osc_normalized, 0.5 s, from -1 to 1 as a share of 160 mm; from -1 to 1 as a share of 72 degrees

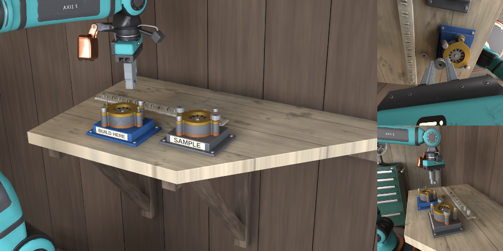R 429 -129 125, 0 0 -100, -96 -27 0, 24. Camera -925 -918 712, 83 38 -42, 41 -91 -2

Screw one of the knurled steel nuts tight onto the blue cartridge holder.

[-0.226, 0.265, -0.114, -0.004, -0.005, 0.383, 0.78]
